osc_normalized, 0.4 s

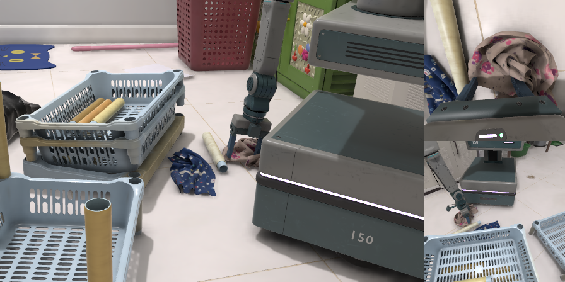R 414 -147 21, 12 10 -99, -76 -63 -16, 76. Camera -62 1146 672, 38 -83 -41, -90 -44 7

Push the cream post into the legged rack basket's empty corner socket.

[-0.001, -0.002, -0.002, -0.005, 0.003, 0.001, -0.42]
